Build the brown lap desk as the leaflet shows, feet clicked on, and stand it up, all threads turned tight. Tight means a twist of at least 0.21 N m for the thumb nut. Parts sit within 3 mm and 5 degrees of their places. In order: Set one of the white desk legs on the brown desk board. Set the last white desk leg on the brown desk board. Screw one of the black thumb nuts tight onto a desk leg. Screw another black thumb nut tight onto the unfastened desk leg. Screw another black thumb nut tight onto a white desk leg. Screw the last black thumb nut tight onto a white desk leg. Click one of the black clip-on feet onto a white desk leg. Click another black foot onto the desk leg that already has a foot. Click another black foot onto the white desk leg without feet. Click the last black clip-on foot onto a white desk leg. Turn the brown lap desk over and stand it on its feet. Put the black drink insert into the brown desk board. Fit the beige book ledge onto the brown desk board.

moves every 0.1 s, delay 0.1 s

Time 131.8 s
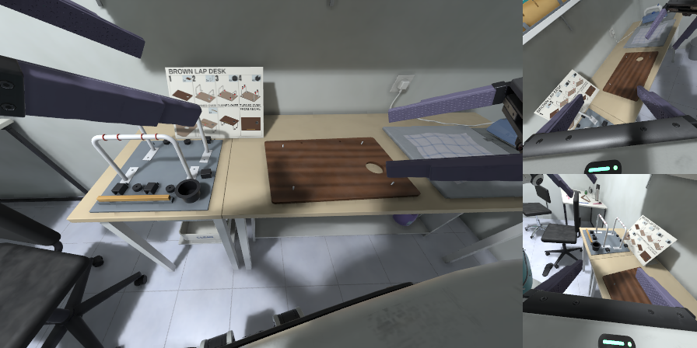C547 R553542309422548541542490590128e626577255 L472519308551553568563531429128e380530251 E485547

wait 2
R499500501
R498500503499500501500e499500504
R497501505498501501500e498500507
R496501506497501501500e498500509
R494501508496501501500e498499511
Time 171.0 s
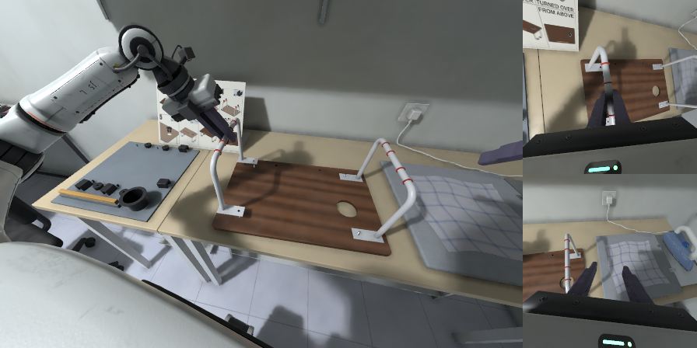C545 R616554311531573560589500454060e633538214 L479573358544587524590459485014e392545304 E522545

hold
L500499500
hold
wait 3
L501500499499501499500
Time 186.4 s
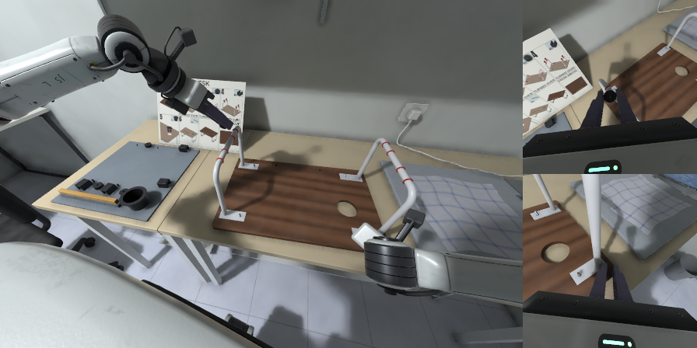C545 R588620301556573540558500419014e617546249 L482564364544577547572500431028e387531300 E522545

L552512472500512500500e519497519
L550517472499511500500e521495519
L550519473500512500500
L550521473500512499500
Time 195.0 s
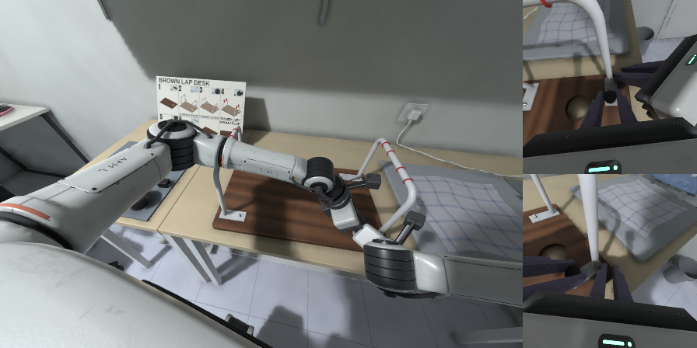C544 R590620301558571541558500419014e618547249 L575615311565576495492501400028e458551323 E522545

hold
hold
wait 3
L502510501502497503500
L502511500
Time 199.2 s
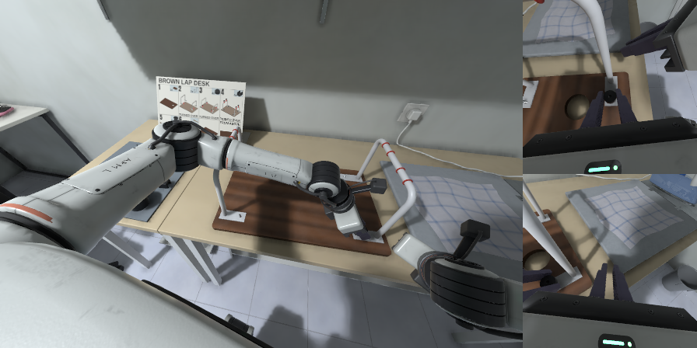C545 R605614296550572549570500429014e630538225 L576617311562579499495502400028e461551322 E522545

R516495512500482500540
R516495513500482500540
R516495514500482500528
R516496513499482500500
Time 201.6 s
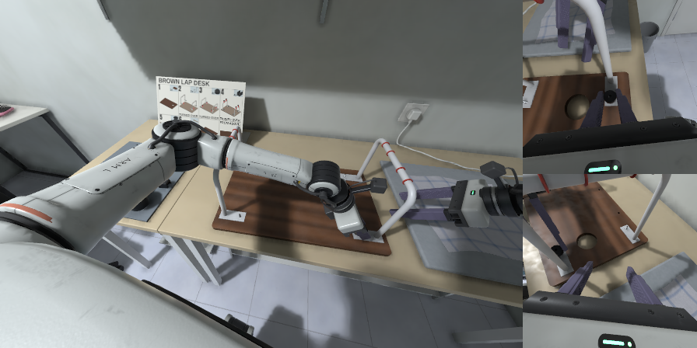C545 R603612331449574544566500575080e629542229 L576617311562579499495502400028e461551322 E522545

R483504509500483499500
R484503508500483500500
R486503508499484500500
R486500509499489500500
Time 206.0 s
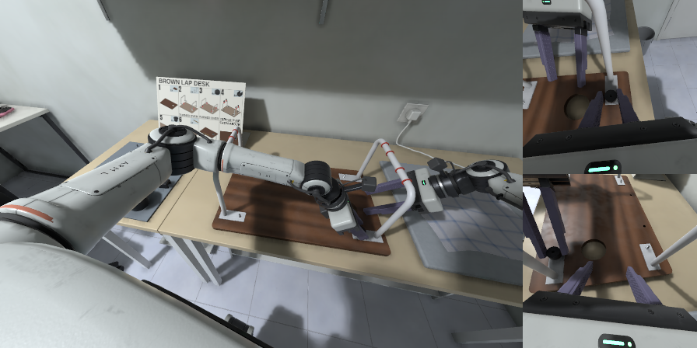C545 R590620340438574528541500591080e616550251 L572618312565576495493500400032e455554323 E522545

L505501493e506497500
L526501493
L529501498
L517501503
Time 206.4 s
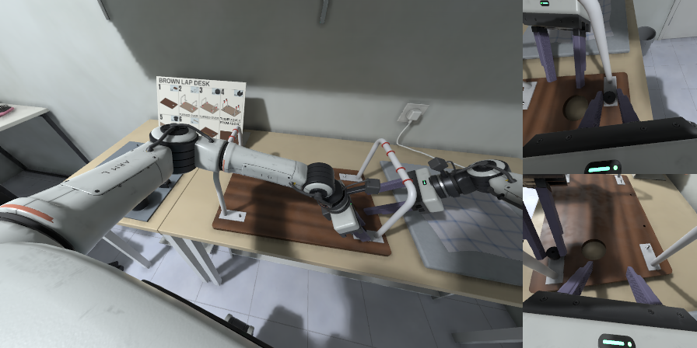C545 R590620339438574528541500591080e616549250 L577618310565576496493501400033e459553322 E522545

L496501508
L475501508
L471501503
L483501496
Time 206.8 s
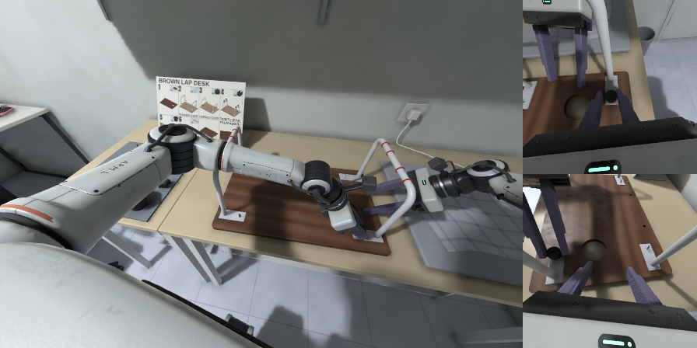C545 R590620339438574528541500591080e616549251 L572618312565576495493500400032e455553323 E522545

L504501493
L526501494
L530501498
L517500504
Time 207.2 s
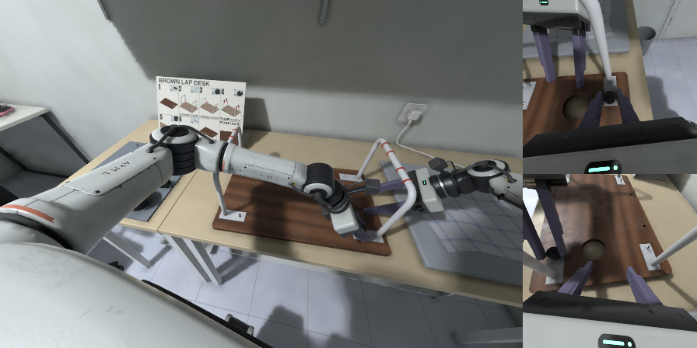C545 R590620339438574528541500591080e616549250 L579618310565576496493500400032e461554321 E522545

L496500508e496496502
L475501508
L471501503
L483501496
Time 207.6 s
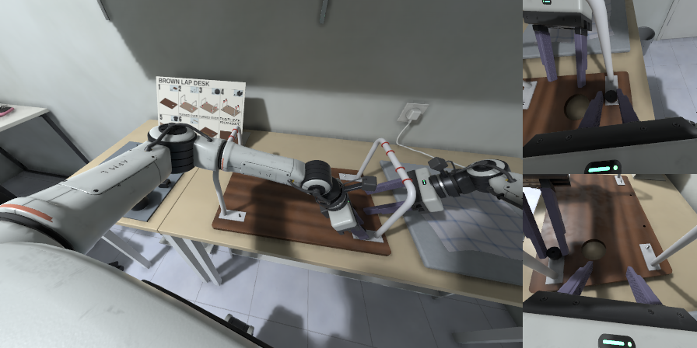C545 R590620340438574528541500591080e616549250 L572618312565576495493500400032e455553323 E522545

L504501493
L526501494
L529501498
L517501504
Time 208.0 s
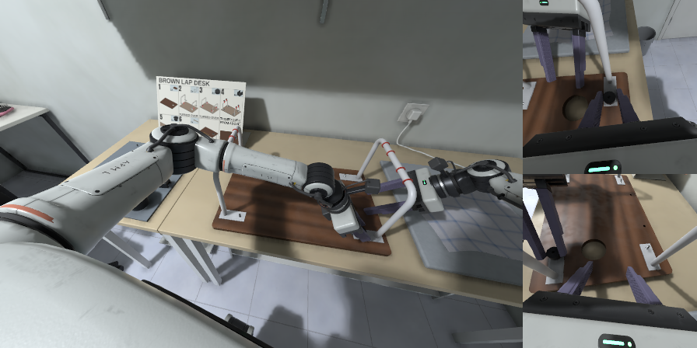C545 R590620339438574528541500591080e616549250 L578618310565576496493500400032e461553321 E522545

L496501508
L475501508
L471501503
L483501496
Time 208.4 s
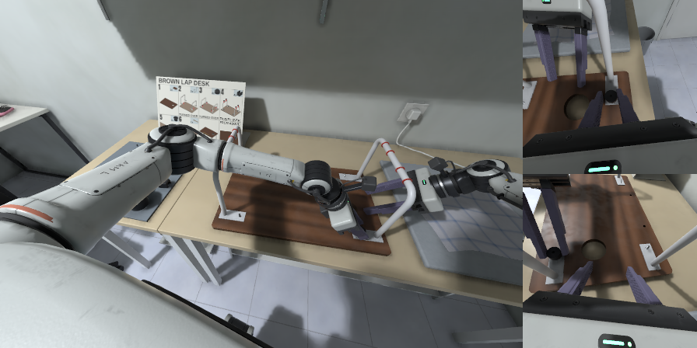C545 R590620340438574528541500591080e616549251 L572618312565576495493500400032e455554323 E522545

L504501493e506496500
L526501493
L529501498
L517500503
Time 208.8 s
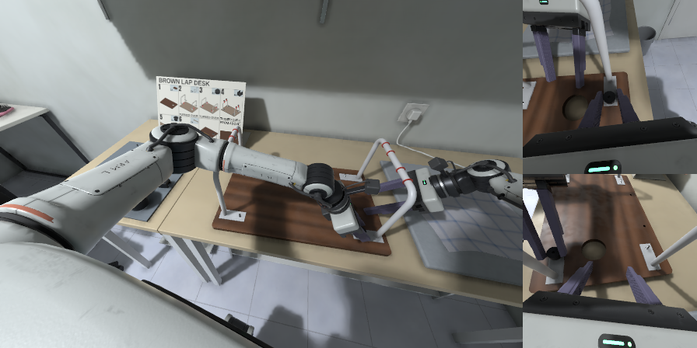C545 R590620339438574528541500591080e616549250 L578618310565576496493500400032e461553322 E522545

L496500508
L475501508
L471501503
L483501496
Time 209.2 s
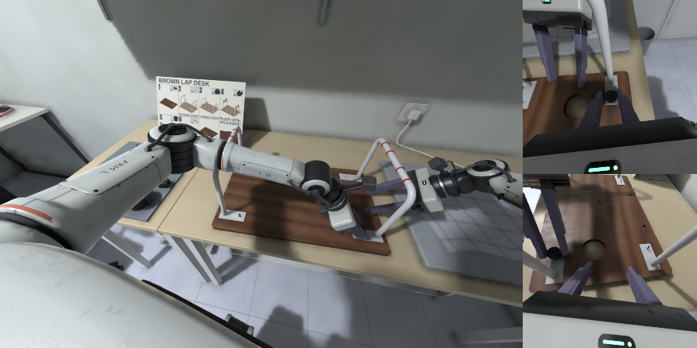C545 R590620340438574528541500591080e616549251 L573618312565576495493500400033e458553322 E522545

L505501493
L526502494
L529502498
L517501504
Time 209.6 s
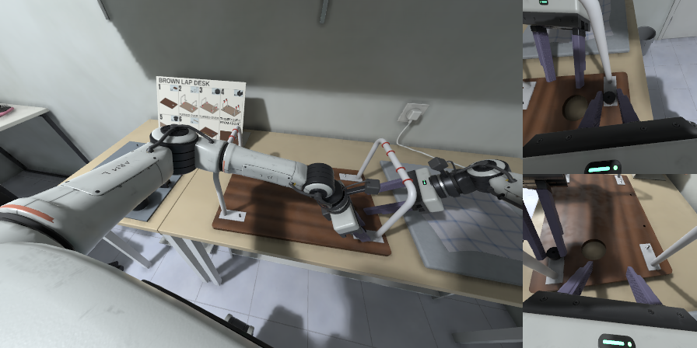C545 R590620339438574528541500591080e616549250 L578618310565576496493500400032e461554321 E522545

L506500507
L501500506
hold
hold
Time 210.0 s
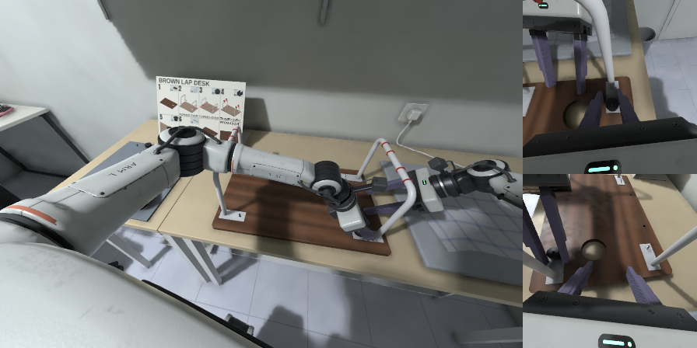C545 R590620340438574528541500591080e616549251 L580618312565576495493500400033e463554321 E522545

L483500504
L469500504e469495507
L475501501e477495505
L493501494
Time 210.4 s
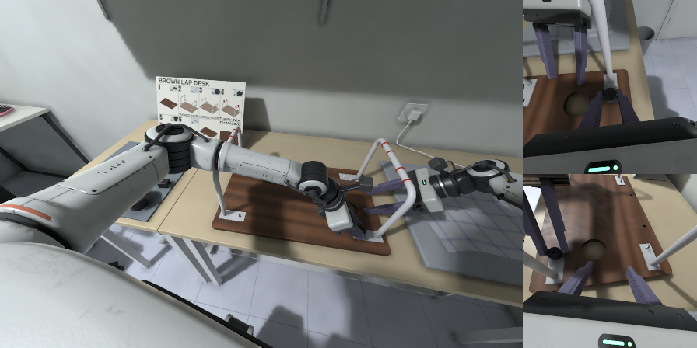C545 R590620339438574528541500591080e616549250 L572618312565576495493500400032e456553322 E522545

L515501492
L530501496
L524502501
L508501506
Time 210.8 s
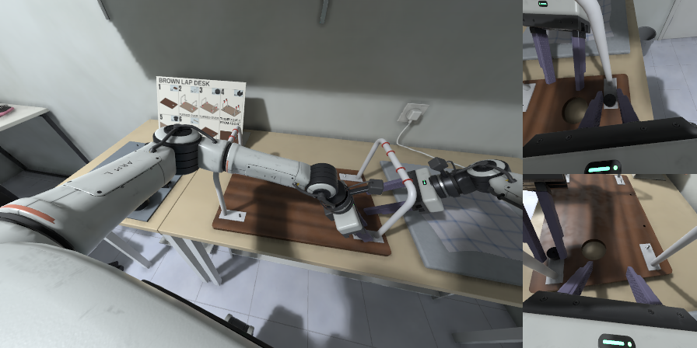C545 R590620339438574528541500591080e616549250 L579618310565576496493500400032e460553322 E522545

L485501509
L470501505
L475501500
L492501494
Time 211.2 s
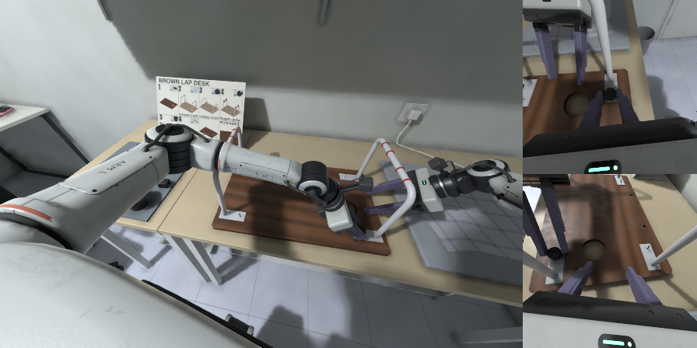C545 R590620340438574528541500591080e616549250 L572618312565576496493500400032e456553323 E522545

L516501492
L531501495e530498495
L525501500
L508500506
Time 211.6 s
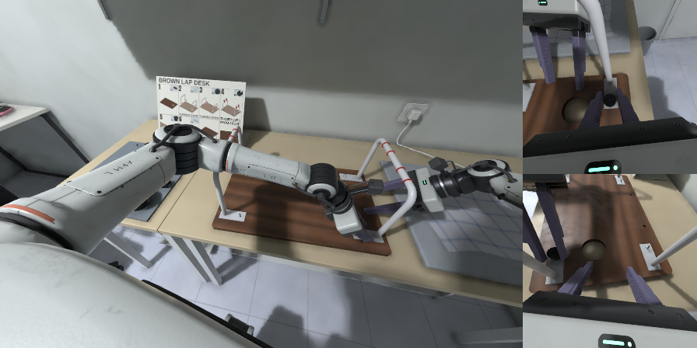C545 R590620339438574528541500591080e616549250 L579618310565576496493500400033e460553322 E522545

L485500509
L470501505
L476501500
L493501494
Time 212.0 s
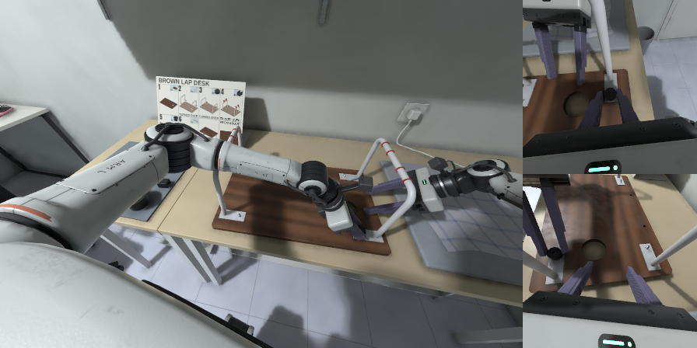C545 R590620340438574528541500591080e616549250 L572618312565576495493500400032e456553323 E522545

L516501492
L530501495
L525501500
L508500506
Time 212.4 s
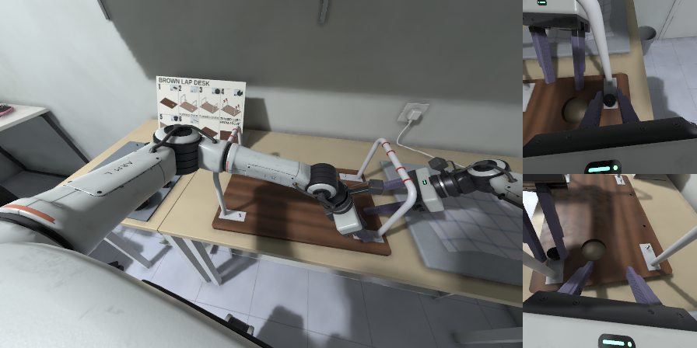C545 R590620339438574528541500591080e616549250 L578618310564576496493501400033e460553322 E522545

L485500508
L470501505
L476501500
L493501494e496497501
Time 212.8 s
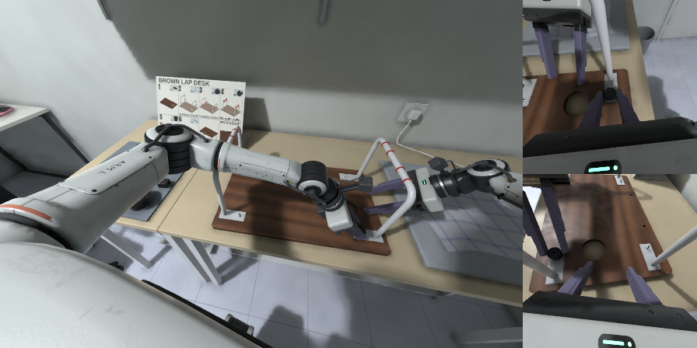C545 R590620339438574528541500591080e616549250 L571618312565576496493500400032e454553323 E522545

L516501492e517496498
L531501495e532501494
L525501500e523502495
L508501506
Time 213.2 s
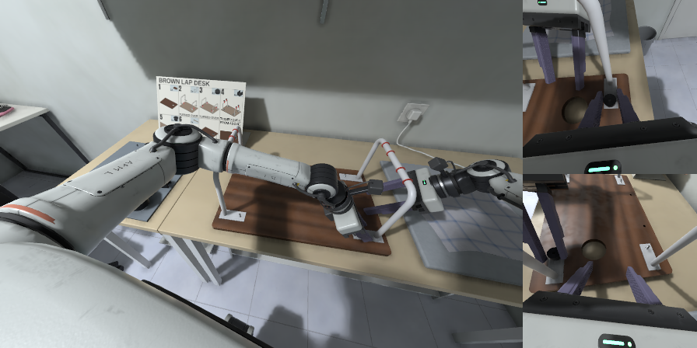C545 R590620339438574528541500591080e616549250 L579618310565576496493500400032e462553321 E522545

L485501509
L470500505
L475500500
L493501493
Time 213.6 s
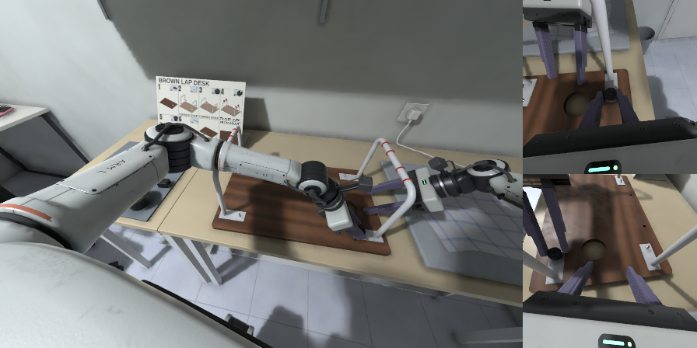C545 R590620340438574528541500591080e616549250 L572618312565576495493500400032e456553323 E522545

L516501492
L530501495
L525500500
L509501506
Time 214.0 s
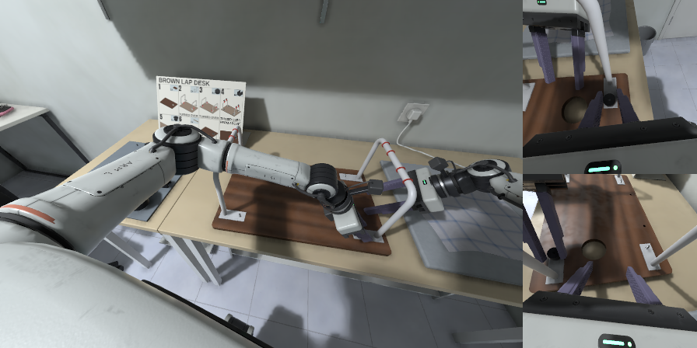C545 R590620339438574528541500591080e616549250 L579618310564576496493501400032e462553321 E522545

L486501509
L472501506
L485501502
L505501498e506498499
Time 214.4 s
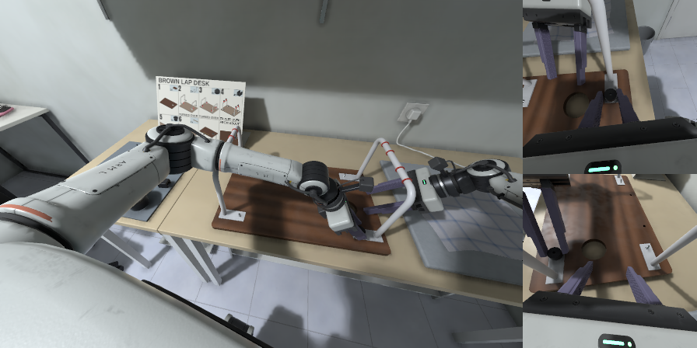C545 R590620340438574528541500591080e616549250 L573618312565576496493500400033e456553322 E522545

L509500497e510496499
L504501498
hold
hold
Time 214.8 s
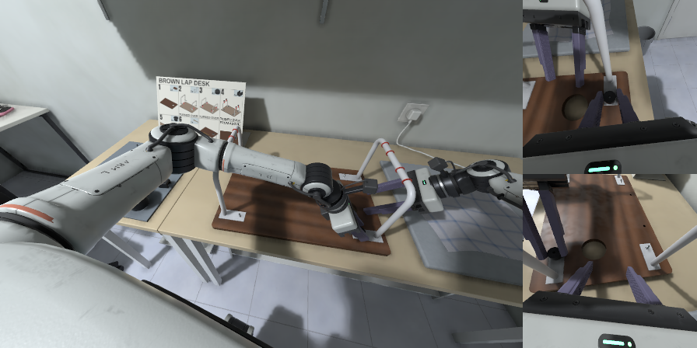C545 R590620339438574528541500591080e616549250 L575619311565576496493500400032e458553322 E522545

hold
hold
hold
L500500500
hold
hold
L500500501500500500467
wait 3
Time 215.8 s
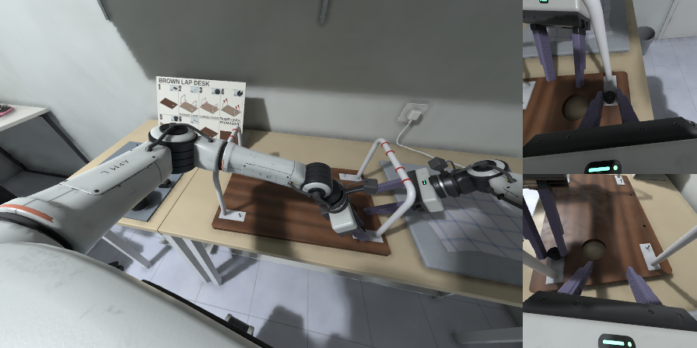C545 R590620339438574528541500591080e616549250 L575618311565576496493501400028e458553322 E522545

L500501499499501501500
L500501499499508501500
L499502499499515501500
L499502500500518501500
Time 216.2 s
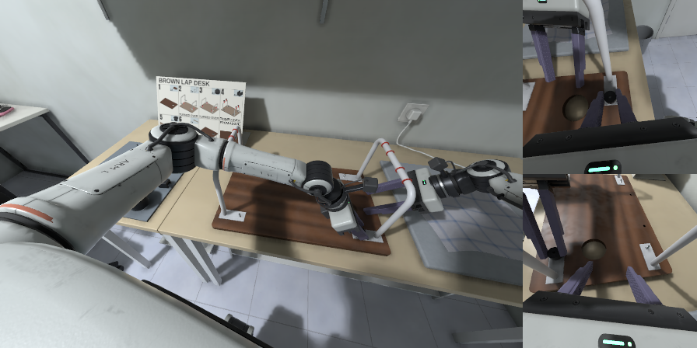C545 R590620340438574528541500591080e616549250 L575618311564577490485500401028e459553322 E522545

L499502500500518500500
L500502499500519500500
L500502499500518500500
L500502499500511500500
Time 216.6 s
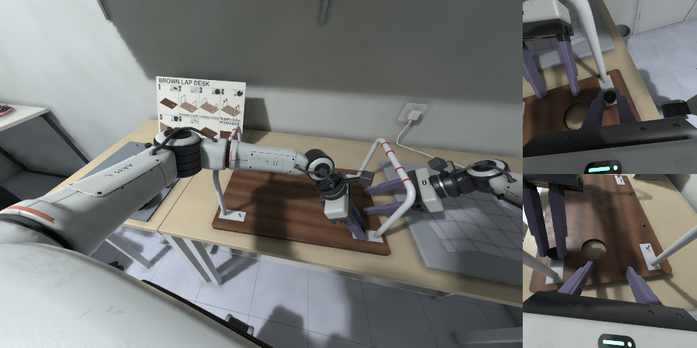C545 R590620340438574528541500591080e616549250 L575618311559577473459499409027e462556321 E522545

L500502500500505500500
hold
hold
L500502500500502500510
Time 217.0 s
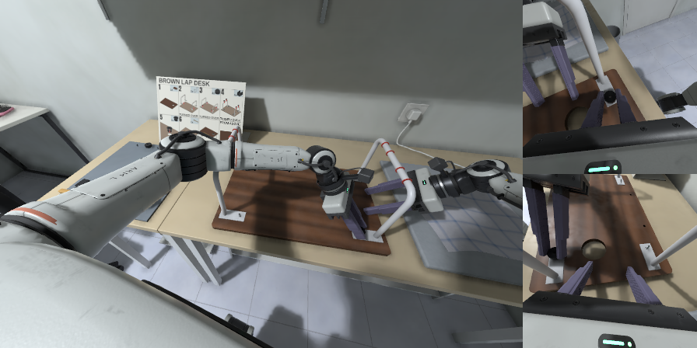C545 R590620340438574528541500591080e616549250 L575618311557576470454499411027e463557320 E522545

hold
hold
hold
L500497501
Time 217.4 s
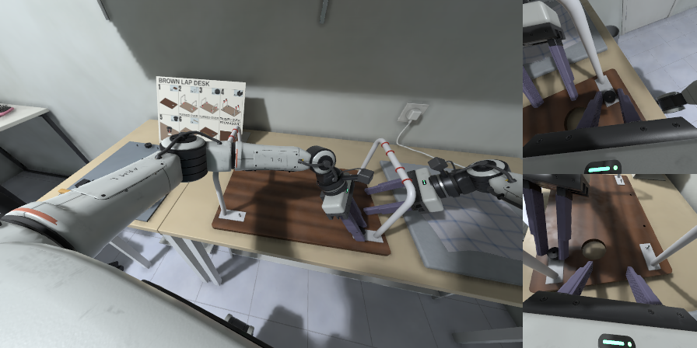C545 R590620340438574528541500591080e616549250 L575619310557576469453499412037e463557320 E522545

L496484502500499500500
L491469504500498500500
L479464504499496501500
L466466502499495501500
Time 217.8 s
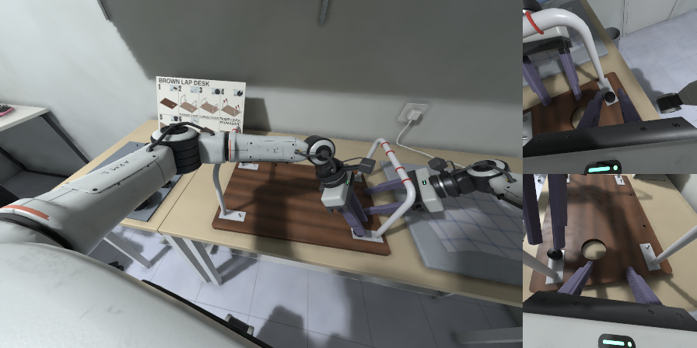C545 R590620340438574528541500591080e616549250 L572609311557576471455499411037e460553322 E522545

L456469501500494501500
L451472500499494501500
L450474500499494501500
L450474500499493501500
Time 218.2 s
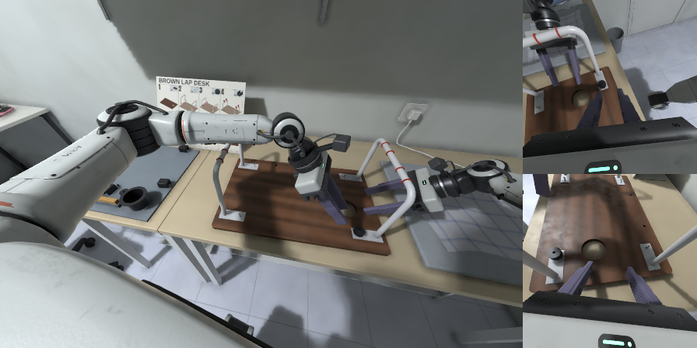C545 R590620340438574528541500591080e616549250 L549594311559577477465499406037e434542324 E522545

Re499502501 L449473500499493501500e448481489
L449473500499494502500
L449474501499494502500
L449474501499493501500
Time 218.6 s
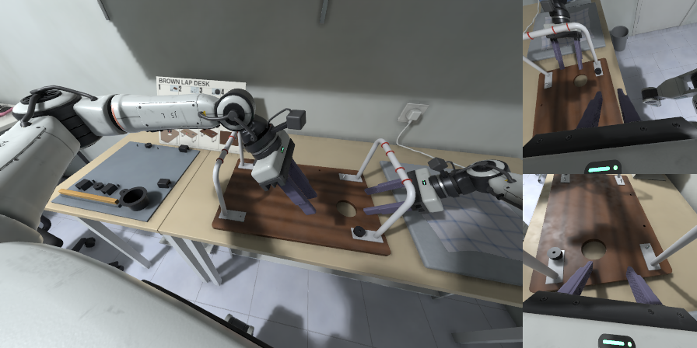C545 R590620340438574528541500591080e616550250 L529584311560578483474498403037e416537320 E522545

L448475502499493501500
L448477503499493502500
L447480505499493502500
L446482507499491502500
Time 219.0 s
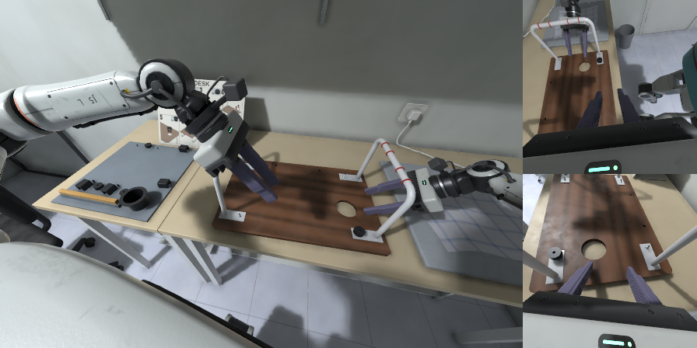C545 R590620340438574528541500591080e616550250 L503572312561579490487497401037e390533303 E522545

L444486510499488502500
L444490514499485503500
L443494517498483503500
L443498519498482503500
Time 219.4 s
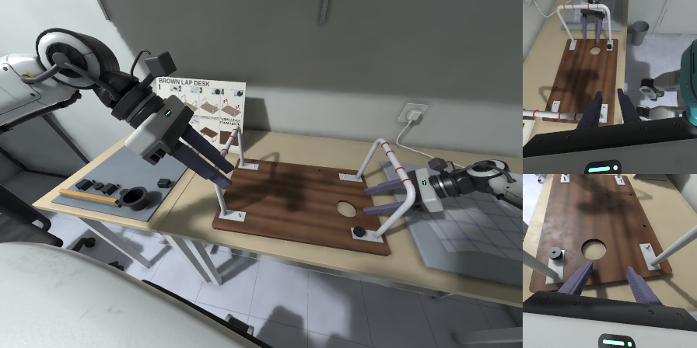C545 R590620340438574528541500591080e616550250 L478567317560580503510496401037e375535282 E522545

L443503520499482503500e481508456
L444508521499483504500e486509460
L445511522499483503500e491508462
L445513521499483503500e493506464
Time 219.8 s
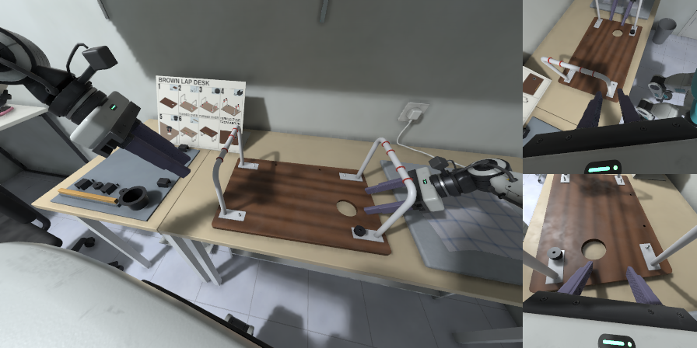C545 R590619339438574528541500591080e616549250 L453568326554582517536496407037e368537263 E522545

L445516520500484503500e496504468
L446520520500486503500e498503474
L448523519500487503500e499502478
L449524518500487503500e500501482
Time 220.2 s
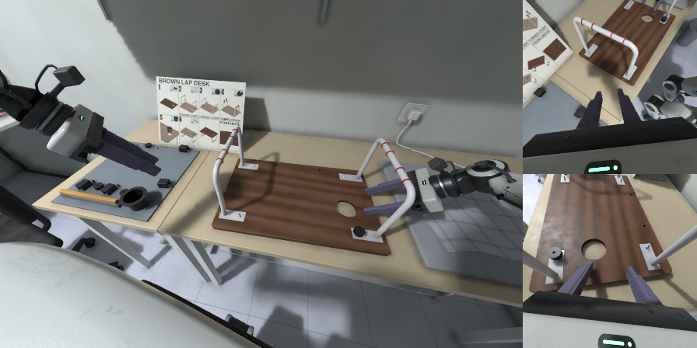C545 R590620340438574528541500591080e616549250 L429577334546584528556497417037e367540250 E522545

L449525518499487502500e500499486
L449526518499488502500e500499489
L449527518500488503500e500499492
L450527518500487503500e500499495
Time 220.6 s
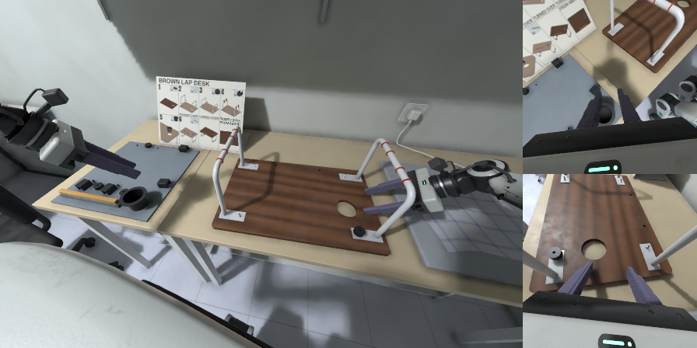C545 R590620339438574528541500591080e616549250 L406589342538586535570498429037e367540245 E522545

L450528517500487502500e500500499
L452527517500488502500e500501503
L461528514500490502500e500501506
L472530511500493502500e500501507
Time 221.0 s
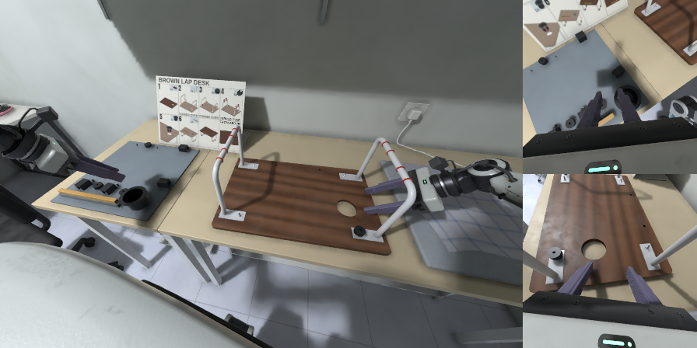C545 R590619339438574528541500591080e616549250 L386601348530586540582499442037e367539246 E522545

L484530506e500501506
L494527502500498501500e500501504
L499516501e500501502
Le500501501
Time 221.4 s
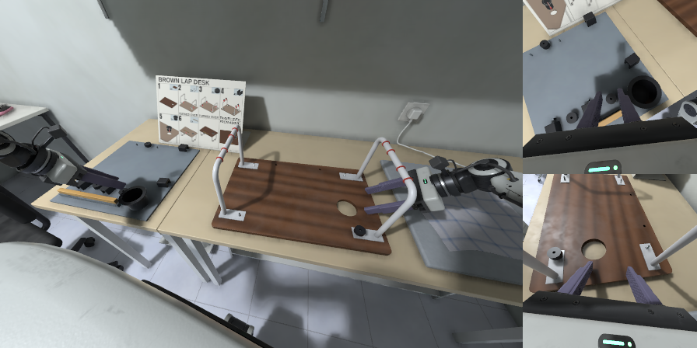C545 R590619339438574528541500591080e616549250 L381611350527587541584500446037e367539248 E522545

hold
L501500500
hold
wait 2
L501510500
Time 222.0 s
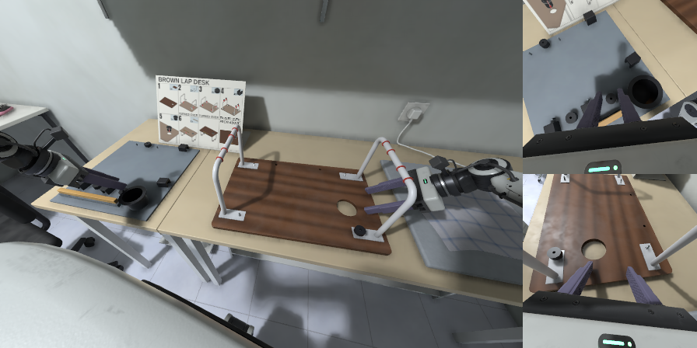C545 R590619340438574528541500591080e616549250 L381611350527587542584500446037e367539248 E522545

L500520499501501500500
L500521500
L500517501500500500500
L500510501
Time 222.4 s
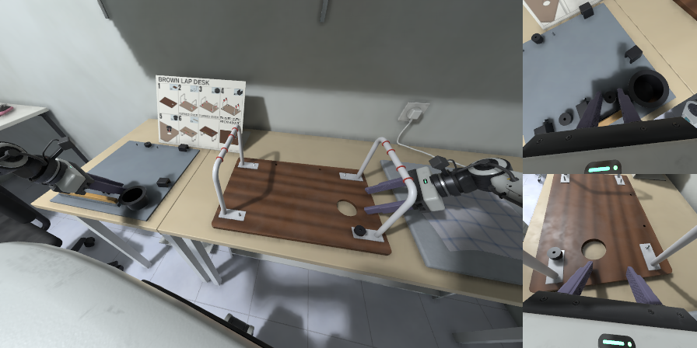C545 R590619339438574528541500591080e616549250 L381618350527586542583500445037e367540249 E522545

hold
hold
hold
L500500500500500500494
hold
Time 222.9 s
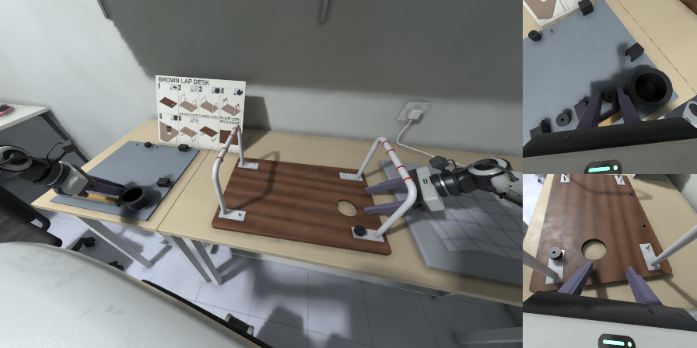C545 R590619340438574528541500591080e616549250 L381620350527587542584500445037e367540250 E522545

hold
hold
L501500501500500500494
L501500501500500500494
